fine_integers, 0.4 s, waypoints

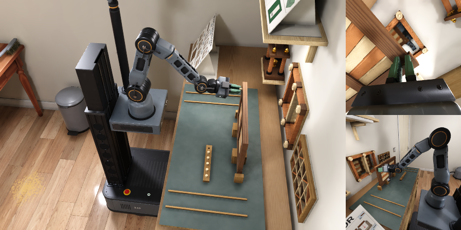R 575 -4 251, 97 13 -21, -1 87 50, 11. Base. Camera 459 -1241 1322, -12 69 -72, 99 14 -3
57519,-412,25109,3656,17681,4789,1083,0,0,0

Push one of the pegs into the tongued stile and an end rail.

58149,-387,25110,3735,17658,4722,603,0,0,-2
